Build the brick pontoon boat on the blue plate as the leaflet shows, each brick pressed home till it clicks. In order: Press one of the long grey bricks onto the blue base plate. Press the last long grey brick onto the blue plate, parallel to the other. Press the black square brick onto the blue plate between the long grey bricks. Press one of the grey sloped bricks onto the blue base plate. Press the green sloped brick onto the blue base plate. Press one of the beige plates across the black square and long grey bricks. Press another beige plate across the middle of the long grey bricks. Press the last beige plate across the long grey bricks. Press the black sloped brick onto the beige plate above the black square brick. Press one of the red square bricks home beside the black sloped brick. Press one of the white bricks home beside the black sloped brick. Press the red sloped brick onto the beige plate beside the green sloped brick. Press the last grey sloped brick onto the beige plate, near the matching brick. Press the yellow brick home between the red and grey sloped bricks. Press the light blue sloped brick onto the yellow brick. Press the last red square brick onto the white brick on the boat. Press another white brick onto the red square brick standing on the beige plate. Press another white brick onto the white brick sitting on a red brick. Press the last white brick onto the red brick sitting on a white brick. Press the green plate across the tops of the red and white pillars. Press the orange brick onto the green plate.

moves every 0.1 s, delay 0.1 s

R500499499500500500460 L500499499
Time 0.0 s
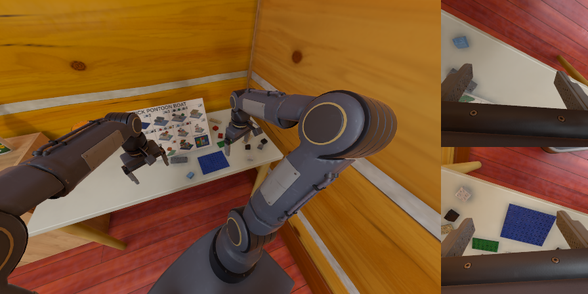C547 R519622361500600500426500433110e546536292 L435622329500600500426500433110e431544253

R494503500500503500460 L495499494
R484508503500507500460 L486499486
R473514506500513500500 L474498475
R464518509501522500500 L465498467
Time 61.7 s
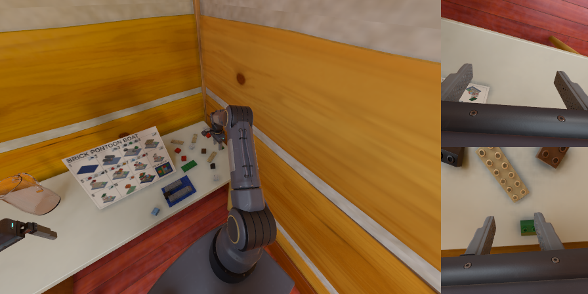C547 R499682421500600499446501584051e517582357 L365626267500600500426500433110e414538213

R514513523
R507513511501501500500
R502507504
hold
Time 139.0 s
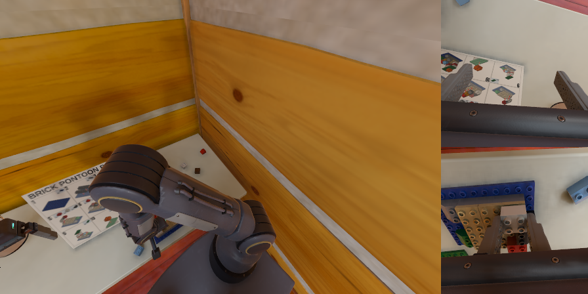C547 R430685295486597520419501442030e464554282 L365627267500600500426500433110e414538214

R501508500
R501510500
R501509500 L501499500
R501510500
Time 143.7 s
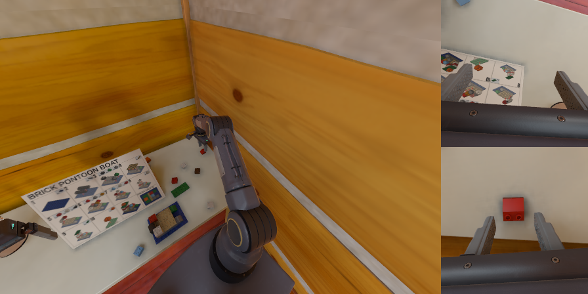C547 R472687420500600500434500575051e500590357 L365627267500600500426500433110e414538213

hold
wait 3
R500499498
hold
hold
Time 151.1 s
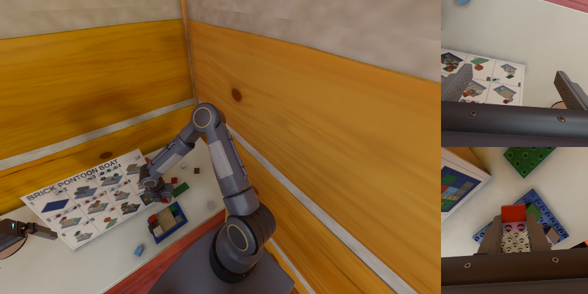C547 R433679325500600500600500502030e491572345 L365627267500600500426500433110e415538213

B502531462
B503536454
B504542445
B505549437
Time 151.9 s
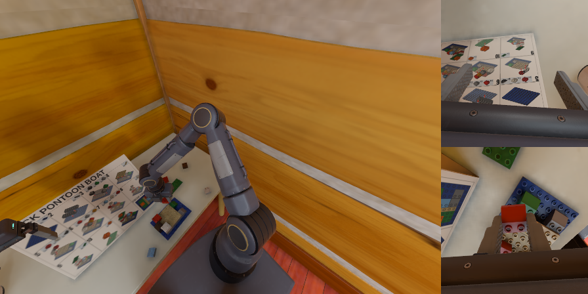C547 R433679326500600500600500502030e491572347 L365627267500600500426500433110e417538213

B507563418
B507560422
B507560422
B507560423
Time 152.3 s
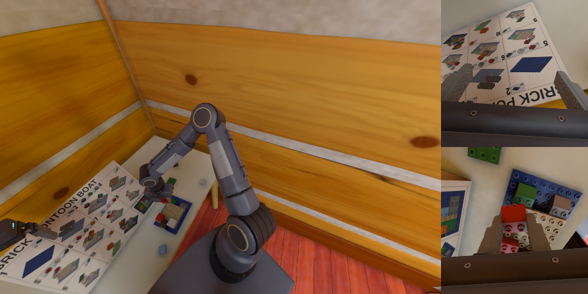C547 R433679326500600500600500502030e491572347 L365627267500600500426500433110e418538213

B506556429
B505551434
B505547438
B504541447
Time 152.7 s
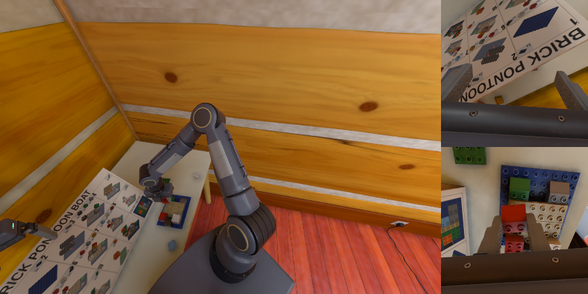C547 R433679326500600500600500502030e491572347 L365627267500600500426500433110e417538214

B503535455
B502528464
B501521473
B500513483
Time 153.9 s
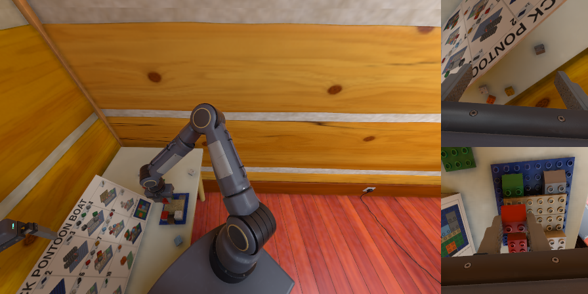C547 R433681326500600500600500502030e491572345 L365627267500600500426500433110e415538213

R500510500
R501507500
R501505500
R501504499
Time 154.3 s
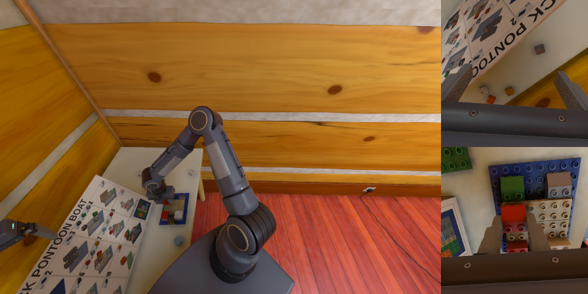C547 R433685326500600500600500502030e489575346 L365627267500600500426500433110e415538213

R500504499
R500505499
R500508499500500500500
R500510499
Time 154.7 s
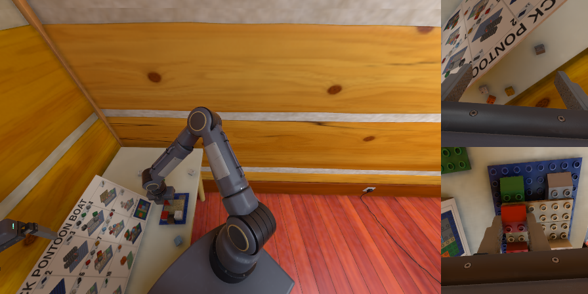C547 R433687326500600501600500502030e488576346 L365627267500600500426500433110e414538214

R501510499
hold
hold
R501506499
R501502499
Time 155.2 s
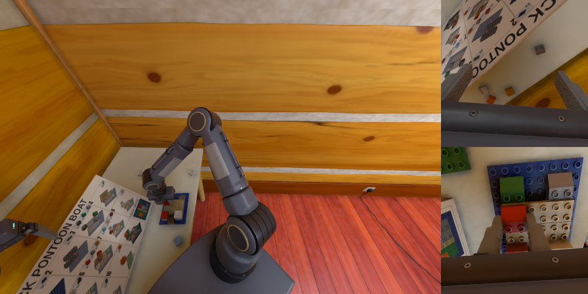C547 R433687326500600500600500502030e488576346 L365627267500600500426500433110e414538214

R501501499
hold
hold
hold
R501500499500500500513
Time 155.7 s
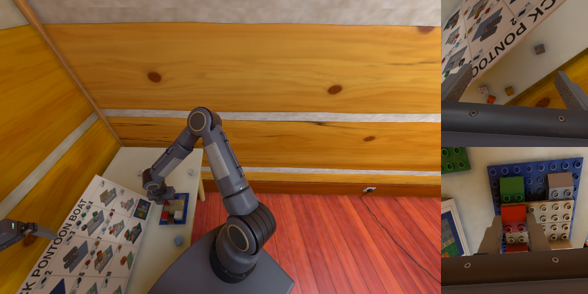C547 R433686326500600500600500502030e488576346 L365627267500600500426500433110e414538213

hold
hold
hold
R500499500
hold
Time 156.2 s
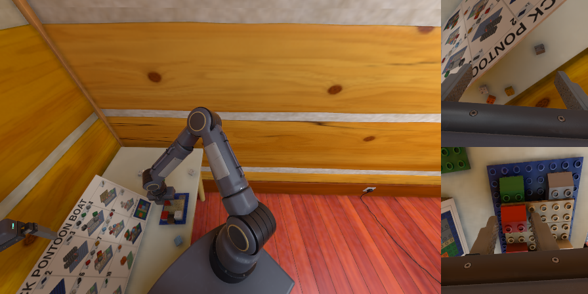C547 R433687326500600500600500502043e488576346 L365627267500600500426500433110e415538213

hold
hold
R501488499 L494495497500499500460
R503476500500501500500 L484493494500497500460
R511468506500504500500 L471500490500495500460
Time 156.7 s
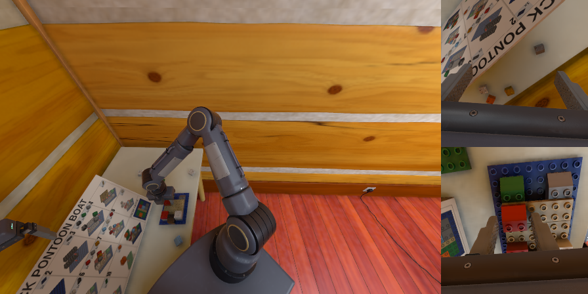C547 R433683325500600500600500502043e491573345 L363625266500600500427500432110e414538214

R521464512500508500500 L461511487500493500500
R531463517500514500500 L458524486500492501460
R539465521500520500500 L461535487500491501463
R543467524500525500500 L472545491500490500500
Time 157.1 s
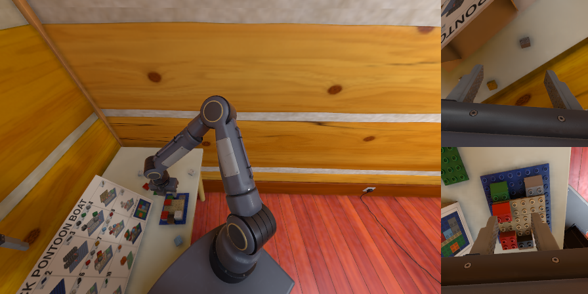C547 R442670330500600500599500489043e503563343 L349631262500600499433500426074e407542219

R544469525500527500500e549475483 L482553494501490501500
R545470525500528500500 L491558497501490501500
R545470524499528499500 L497559499500490501500
R544470524499528499500 L501558500500491501500
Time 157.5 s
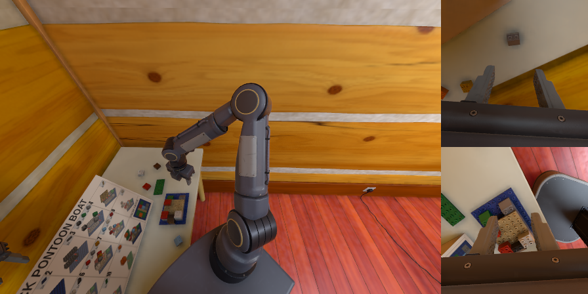C547 R460656341499600501588501452043e524551334 L339653259501600500445500416052e396550227

R544471525500528500500 L504555500500491501500
R544470525500527500500 L507548498500491500500
R545469525500528499500 L509541498501492500500
R543471523500527499500 L507529498501494501500
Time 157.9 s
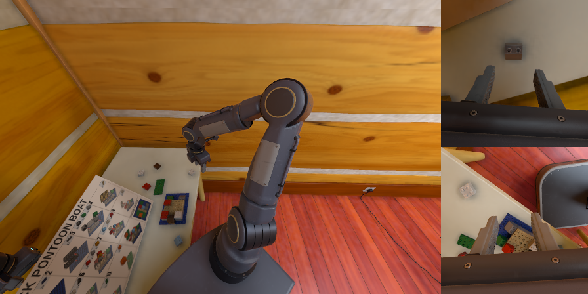C547 R480643352499600500560500420043e538543319 L340677259500600499457500410052e387561235

R542472523500527500500 L504520499500497501500
R537475520500525500500 L502510499
R530480516500522499500
R524485513500516499500
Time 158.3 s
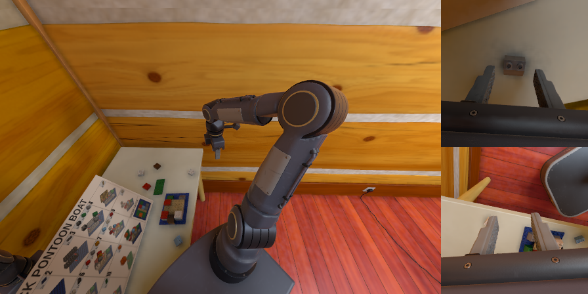C547 R497631361499600500523500403043e543538307 L342687258500600500463500407052e384565238

R516490508500509500500
R509494504
hold
hold
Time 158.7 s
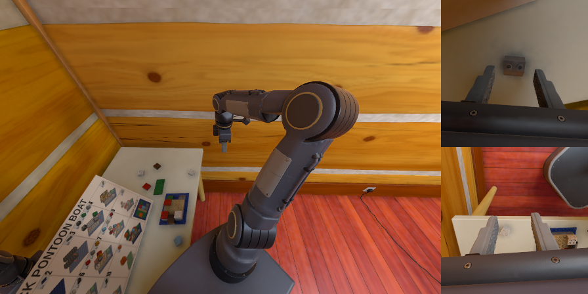C547 R504626366500600500507500400043e543538304 L342687258500600500462500407052e384565238

hold
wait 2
R500500499500501500500
hold
hold
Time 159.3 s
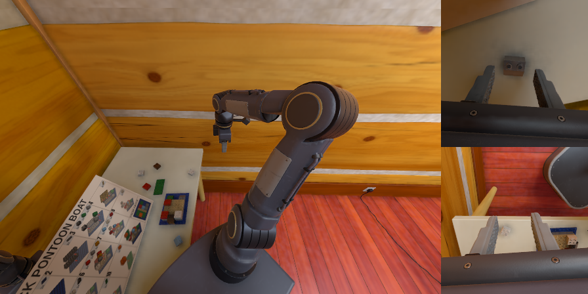C547 R504626366500600500506500400043e543538304 L342687258500600500462500407052e384565238

hold
L500508500
L500516500
L500518500
L500514500
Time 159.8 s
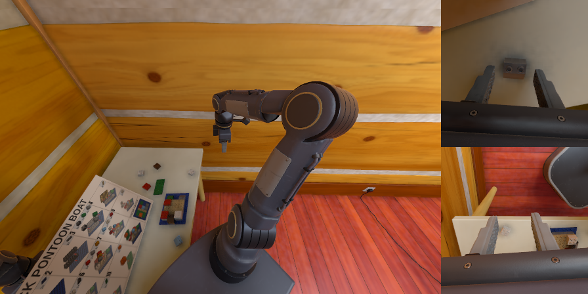C547 R504626366500600500506500400043e543538304 L342692258500600500462500407052e382569239

L501507499
L500502499
hold
L501499499500500500460
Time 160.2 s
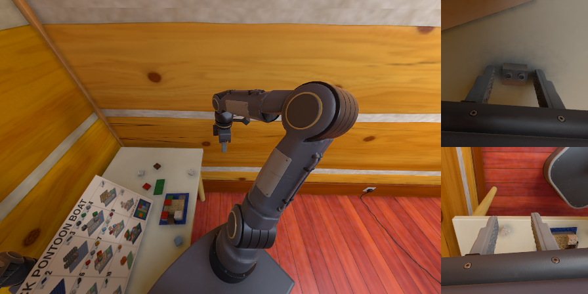C547 R504626366500600500506500400043e543538304 L342695258500600500462500407052e381571240

L501499499500500500460
L500499500500500500460
hold
L501500499500500500461
L501500499
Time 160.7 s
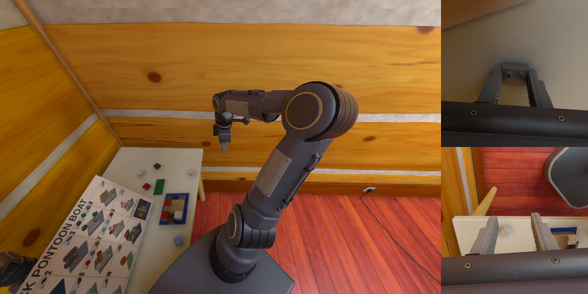C547 R504626366500600500506500400043e543538304 L342695258500600500462500407031e381571240

hold
hold
L500487500
L500473501500501500500
L498457502500502500500
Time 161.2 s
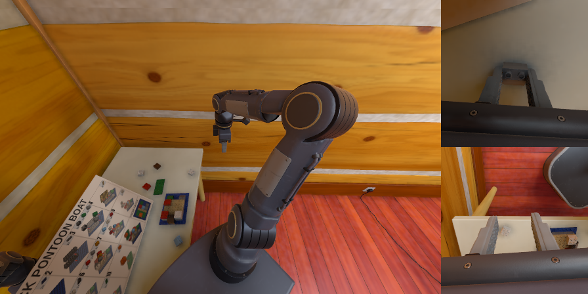C547 R504626366500600500506500400043e543538304 L342691259500600500462500407030e384567238

L497446503500503500500
L497439502500505500500
L498437499500507500500
L499437498500508499500
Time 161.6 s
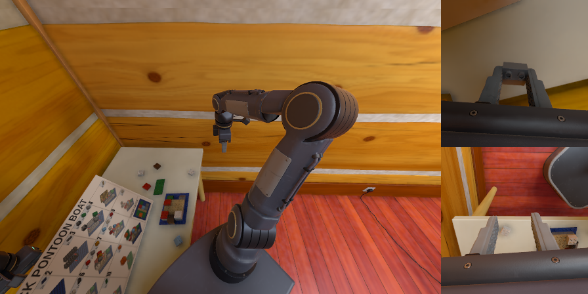C547 R504626366500600500506500400043e543538304 L340668260499600500457500410030e393554231

L499437498500509499500
L499437498500510500500
L501437499500510500500
L504438501500510500500
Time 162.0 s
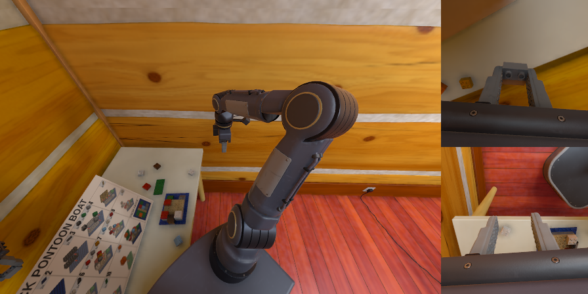C547 R504626366500600500506500400043e543538304 L340644259500600500446500416030e400547225

L507442504500510500500
L516454509500509500500
L526469515500509500500
L537486522500510499500
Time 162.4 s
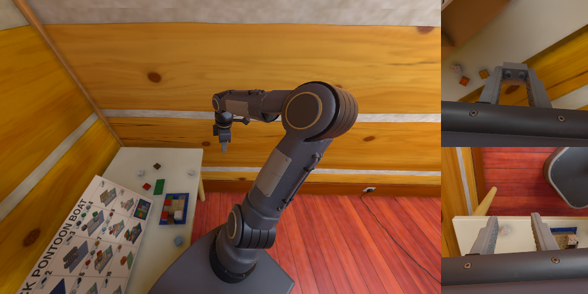C547 R504626366500600500506500400043e543538304 L345618262499600500433500426030e409541218

L546500528500510499500
L549510531500509500500
L551516532500510500500
L551518531500510500500
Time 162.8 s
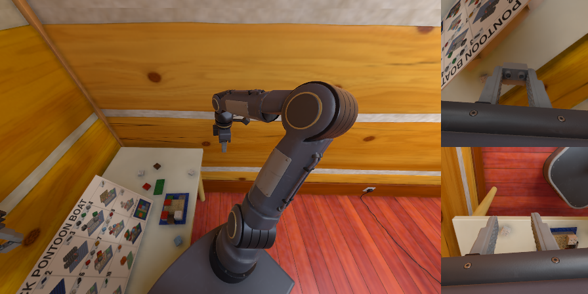C547 R504626366500600500506500400043e543538304 L364619274500600500423500436030e414538217

L551518531500510500500
L550517530500509500500
L552518531500510499500
L551518531501510499500
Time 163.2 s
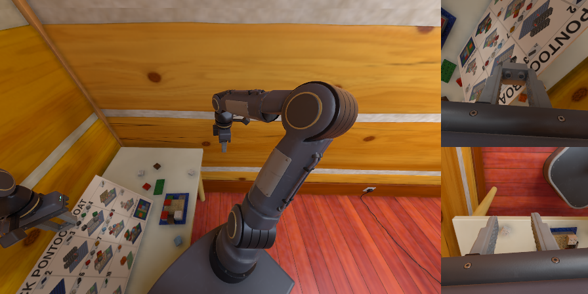C547 R504626366500600500506500400043e543538304 L387627288499600499414499448030e416538223

L551518531501510500500
L550517531501509500500
L552518532500509499500
L550517531500510499500e514506535
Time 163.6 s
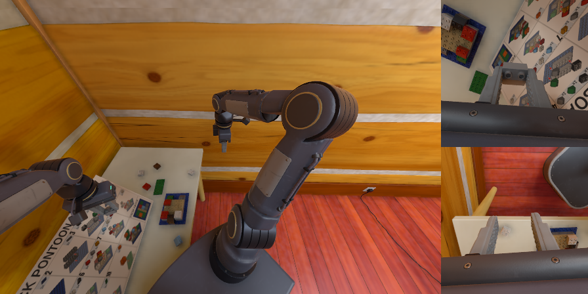C547 R504626366500600500506500400043e543538304 L406634300499600500408499460030e418539232

L549517530501510500500e517507535
L551519531501510500500
L550521530500510500500
L545527527500510500500
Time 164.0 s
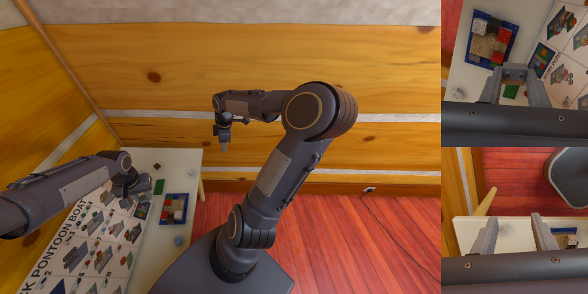C547 R504626366500600500506500400043e543538304 L431644315500600500403500476030e427544252

L539534524501509500500
L531544518501509499500
L521550512501508499500
L511549506501507500500
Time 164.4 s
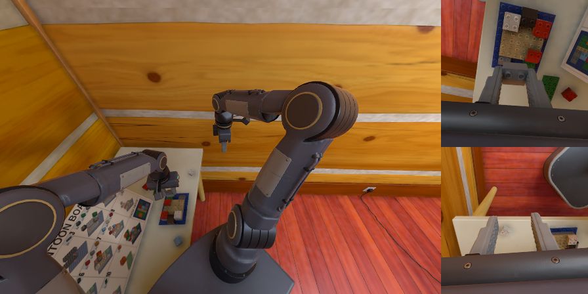C547 R504626366500600500506500400043e543538304 L446658324500600499401500488030e432551264

L504543502501506500500
L500531499501504500500
L499521498500502500500
L500510499500501500500
